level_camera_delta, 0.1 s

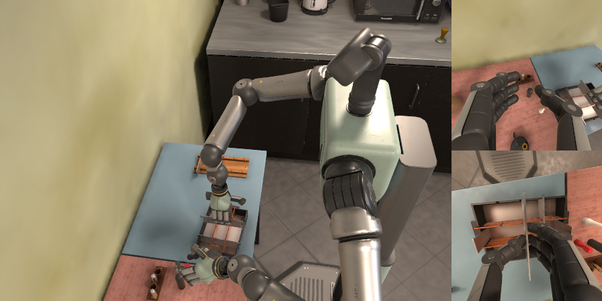R -69 1271 858, 6 99 -14, -26 -12 -96, 0, tips 0 -7 144, 23 7 146, 0 7 146, -23 7 147. L -173 1097 582, -72 58 40, 49 1 87, 26, tips 0 23 145, 23 -21 146, 0 -21 146, -23 -21 146. Base. Camera 2208, -4 72 69, 100 5 0

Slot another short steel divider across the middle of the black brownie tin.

R500507500500500500500t500529481i500485492m500483491r500482491 L500500500500500500501t500500500i500501500m500500500r500500500 B500500500
